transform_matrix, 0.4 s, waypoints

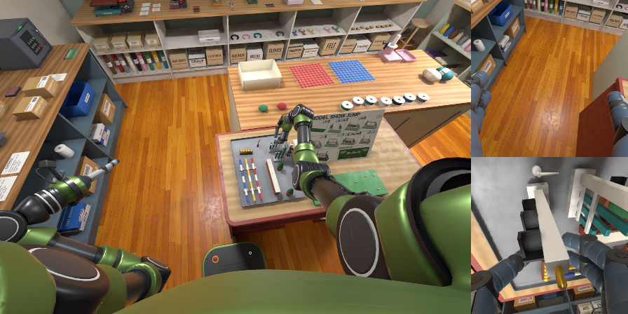R 669 -345 127, -13 26 -96, -99 -2 13, 28, tips 0 -23 145, 12 22 147, -12 22 147. L 420 399 450, 81 14 -58, 17 -98 0, 126, tips 0 75 145, 12 -74 147, -12 -74 147. Base. Camera 101 -11 946, 51 -8 -86, -16 -99 0
right matrix: -0.015 -0.991 -0.133 0.669 -0.967 -0.019 0.255 -0.345 -0.255 0.133 -0.958 0.127; gripper: 0.028; thumb: 0.000 -0.023 0.145; index: 0.012 0.022 0.147; middle: -0.012 0.022 0.147
left matrix: 0.567 0.175 0.805 0.420 0.101 -0.985 0.142 0.399 0.818 0.001 -0.576 0.450; gripper: 0.126; thumb: 0.000 0.075 0.145; index: 0.012 -0.074 0.147; middle: -0.012 -0.074 0.147
base: 0.000 0.000 0.000

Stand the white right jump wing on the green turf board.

right matrix: -0.014 -0.992 -0.126 0.669 -0.967 -0.019 0.254 -0.344 -0.255 0.125 -0.959 0.109; gripper: 0.017; thumb: 0.000 -0.018 0.145; index: 0.012 0.017 0.147; middle: -0.012 0.017 0.147
left matrix: 0.567 0.175 0.805 0.420 0.101 -0.985 0.142 0.400 0.818 0.001 -0.576 0.450
